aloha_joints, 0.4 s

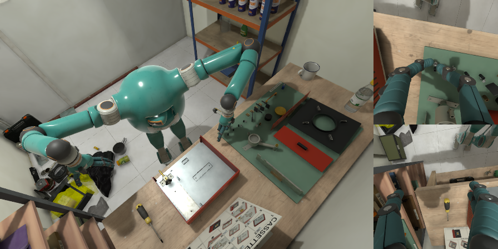R joints 117 108 -62 117 -61 109 122, 356 -368 216, 0 -1 -100, -18 98 -1, 126, tips 0 -75 146, 12 74 147, -12 74 147. L joints 143 99 -119 135 -77 74 169, 357 287 49, 0 -1 -100, -36 93 -1, 36, tips 0 10 146, 12 -12 147, -12 -74 146. Torso joints 411. Base. Camera 819 -34 972, -54 13 -83, 42 90 -13
[2.496, 1.728, -2.072, 2.362, -1.336, 1.296, 2.948, 0.29, 0.000, 0.010, 0.146, 0.012, -0.012, 0.147, -0.012, -0.074, 0.146, 2.039, 1.880, -1.076, 2.047, -1.058, 1.907, 2.137, 1.00, 0.000, -0.075, 0.146, 0.012, 0.074, 0.147, -0.012, 0.074, 0.147, 0.411, 0.000, 0.000, 0.000]

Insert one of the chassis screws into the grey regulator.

[2.512, 1.732, -2.053, 2.353, -1.309, 1.325, 2.941, 0.27, 0.000, 0.009, 0.145, 0.012, -0.011, 0.147, -0.012, -0.073, 0.146, 2.039, 1.879, -1.076, 2.047, -1.058, 1.907, 2.137, 1.00, 0.000, -0.075, 0.146, 0.012, 0.074, 0.147, -0.012, 0.074, 0.147, 0.411, 0.000, 0.000, 0.000]
